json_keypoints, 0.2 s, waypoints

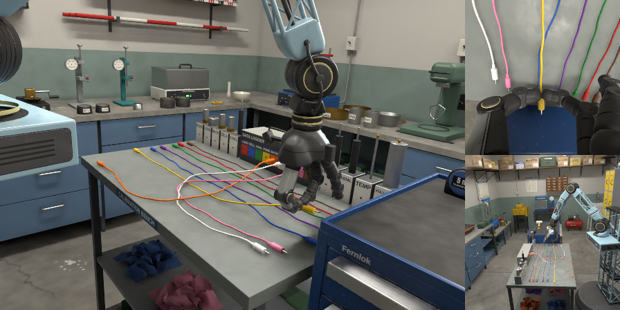R 533 -355 919, 8 0 -100, 99 -7 8, 0, tips 0 -14 158, 30 109 169, 0 8 160, -30 109 168. Base. Camera -106 -686 1242, 74 61 -29, 65 -76 6
{"arm": {"points": [524.5, -354.7, 1039.0, 523.5, -354.4, 918.6, 543.4, -355.9, 920.1], "thumb": [0.0, -13.8, 157.6], "index": [30.3, 109.2, 168.6], "middle": [0.0, 8.5, 160.1], "ring": [-30.3, 109.5, 168.2]}, "base": [0.0, 0.0, 0.000]}

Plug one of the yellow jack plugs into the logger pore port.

{"arm": {"points": [549.6, -356.4, 1046.8, 549.3, -355.7, 926.4, 568.9, -351.6, 928.0], "thumb": [0.0, -11.6, 156.5], "index": [30.3, 108.2, 169.6], "middle": [0.0, 4.5, 158.1], "ring": [-30.3, 108.5, 169.2]}, "base": [0.1, 0.0, -0.001]}
